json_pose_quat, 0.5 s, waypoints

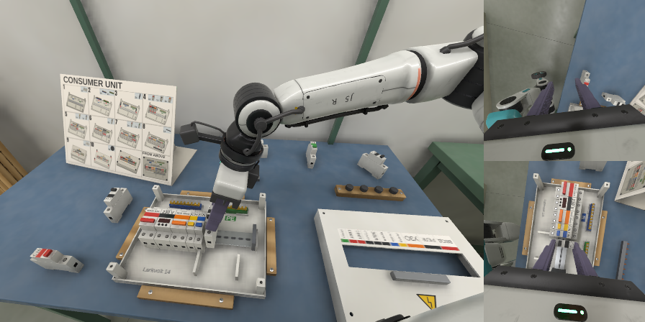R 398 -41 99, 6 31 -95, 92 -39 -7, 44. L 361 353 163, 0 0 -100, 100 -2 0, 55. Base. Camera 150 -25 473, 71 -23 -67, -30 -95 0
{"right": {"position": [0.398, -0.041, 0.099], "rotation": [0.115, -0.826, -0.541, -0.109], "gripper": 0.044}, "left": {"position": [0.361, 0.353, 0.163], "rotation": [0.000, -0.714, -0.700, 0.001], "gripper": 0.055}, "base": [0.000, 0.000, 0.000]}

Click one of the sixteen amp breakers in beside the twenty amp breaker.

{"right": {"position": [0.398, -0.039, 0.090], "rotation": [0.115, -0.827, -0.540, -0.111], "gripper": 0.034}}
